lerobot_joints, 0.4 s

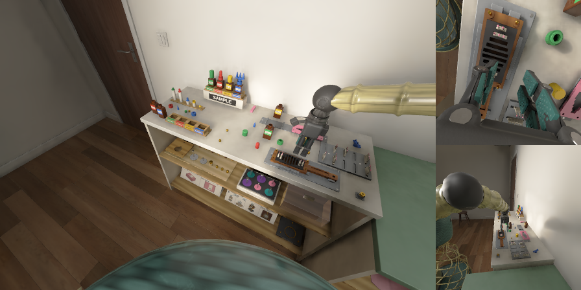R joints 127 49 46 115 -74 -68 -17, 673 -258 83, 1 0 -100, 94 -33 1, 47. Torso joints 591. Base. Head 10 45. Camera 130 12 592, 69 12 -71, 17 -99 0
{"j1.pos": 126.7, "j2.pos": 49.1, "j3.pos": 46.2, "j4.pos": 114.7, "j5.pos": -74.1, "j6.pos": -67.7, "j7.pos": -17.1, "grip.pos": 42, "t1.pos": 591.3, "forward.pos": 0.0, "left.pos": 0.0, "turn_left.pos": 0.0, "pan.pos": 9.6, "tilt.pos": 45.3}

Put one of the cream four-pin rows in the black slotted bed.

{"j1.pos": 127.2, "j2.pos": 54.6, "j3.pos": 43.6, "j4.pos": 110.0, "j5.pos": -75.2, "j6.pos": -69.7, "j7.pos": -26.3, "grip.pos": 44, "t1.pos": 591.2, "forward.pos": 0.1, "left.pos": 0.0, "turn_left.pos": 0.0, "pan.pos": 9.6, "tilt.pos": 45.3}
